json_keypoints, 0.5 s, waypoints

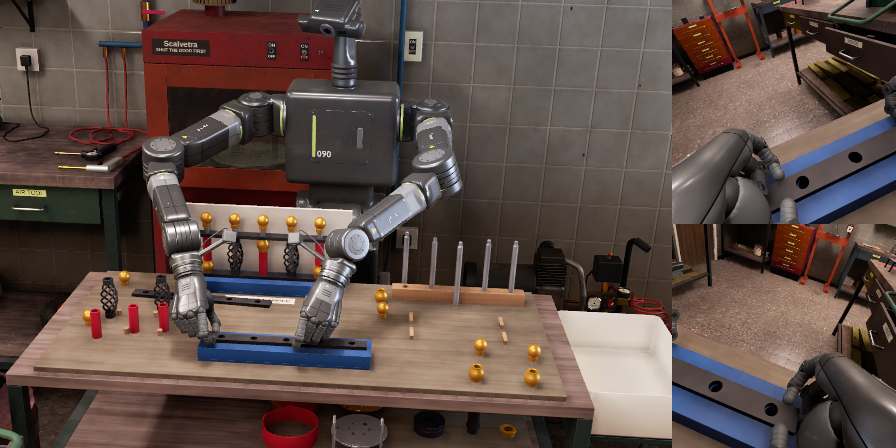R 674 -208 922, 4 38 -92, 100 0 4, 12, tips 18 28 107, 18 64 109, 6 45 63, -10 43 56, -22 42 51. L 672 -44 924, 2 -37 -93, -100 3 -3, 11, tips 18 -29 108, 17 -65 109, 7 -45 63, -10 -43 56, -22 -42 51. Base. Camera 2190 117 1755, -93 -6 -35, -7 100 3
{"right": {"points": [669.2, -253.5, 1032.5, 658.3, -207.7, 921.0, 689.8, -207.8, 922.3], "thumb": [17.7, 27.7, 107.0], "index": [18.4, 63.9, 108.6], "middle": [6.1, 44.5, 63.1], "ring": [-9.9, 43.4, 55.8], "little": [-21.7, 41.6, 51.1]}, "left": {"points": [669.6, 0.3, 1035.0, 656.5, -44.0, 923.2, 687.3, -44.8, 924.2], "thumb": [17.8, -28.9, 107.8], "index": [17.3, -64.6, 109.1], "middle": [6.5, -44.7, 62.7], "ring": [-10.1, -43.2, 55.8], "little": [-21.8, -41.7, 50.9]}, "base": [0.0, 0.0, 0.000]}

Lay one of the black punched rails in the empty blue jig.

{"right": {"points": [669.9, -254.1, 1034.7, 664.5, -208.5, 923.4, 684.5, -208.6, 924.2], "thumb": [18.1, 40.6, 101.1], "index": [20.5, 49.4, 100.6], "middle": [6.1, 44.5, 63.0], "ring": [-10.0, 43.7, 55.5], "little": [-21.0, 40.8, 51.7]}, "left": {"points": [670.2, -0.3, 1039.3, 662.7, -44.9, 927.7, 682.7, -45.5, 928.4], "thumb": [19.6, -54.2, 90.8], "index": [23.5, -39.1, 91.5], "middle": [6.0, -44.5, 63.3], "ring": [-10.2, -43.5, 55.6], "little": [-21.1, -40.9, 51.6]}, "base": [0.0, -0.1, 0.000]}
